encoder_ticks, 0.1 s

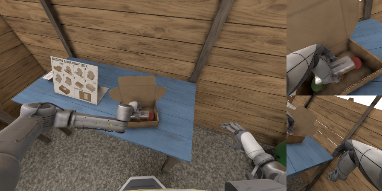R joints 35 96 -120 116 -84 -69 160, 344 -437 170, 56 8 -82, 82 12 57, 67, tips 12 9 134, 25 92 136, 6 93 136, -11 93 131. L joints 51 35 -94 103 7 -58 112, 561 2 62, -1 -25 -97, -100 6 0, 50, tips 13 -17 134, 25 -83 135, 7 -84 135, -12 -84 131. Torso joints 869. Base. Camera 132 -6 763, 64 -3 -76, -5 -100 0
2450,3135,684,3368,1098,1266,3870,67,12,9,134,25,92,136,6,93,136,-11,93,131,2628,2444,979,3222,2122,1388,3319,50,13,-17,134,25,-83,135,7,-84,135,-12,-84,131,869,0,0,2048

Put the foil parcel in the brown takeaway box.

2450,3135,684,3368,1098,1267,3870,68,12,9,134,25,92,136,6,93,136,-11,93,131,2618,2438,979,3206,2111,1397,3321,35,16,-26,134,25,-79,135,7,-80,135,-12,-82,131,869,0,0,2048
